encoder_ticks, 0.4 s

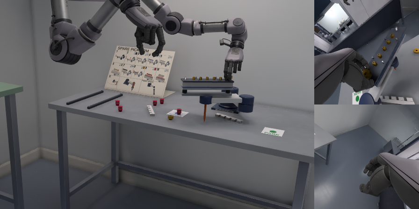R joints 13 16 128 15 -102 11, 480 -320 408, 1 0 -100, 100 -1 1, 32, tips 15 23 124, 23 71 125, 5 71 125, -11 40 66, -27 37 59. L joints 39 16 56 50 -97 -89, 569 317 228, 0 0 -100, -10 99 0, 33, tips 15 -23 124, 23 -71 125, 5 -71 125, -11 -40 65, -27 -38 59. Torso joints 634. Base. Camera 1003 -1310 564, -42 86 -28, 89 45 3
2200,2235,3499,2222,884,2169,32,15,23,124,23,71,125,5,71,125,-11,40,66,-27,37,59,2492,2231,2685,2616,949,1038,33,15,-23,124,23,-71,125,5,-71,125,-11,-40,65,-27,-38,59,634,0,0,2048

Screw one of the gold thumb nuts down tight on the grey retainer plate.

2201,2235,3499,2222,885,2169,32,15,23,124,23,70,125,5,71,125,-12,40,65,-27,38,59,2355,2246,2902,2594,1095,1370,33,16,-23,124,23,-71,125,5,-71,125,-12,-40,66,-27,-38,59,634,0,0,2048
